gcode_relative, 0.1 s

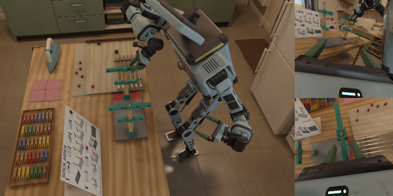R 441 -42 277, 63 -16 -76, -24 -97 0, 47. L 214 422 186, 56 -83 -1, -83 -56 0, 110. Base. Camera 832 1089 1384, -26 -60 -76, -92 38 2

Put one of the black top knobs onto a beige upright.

T1 G91 G1 X-4.2 Y0.9 Z6.0
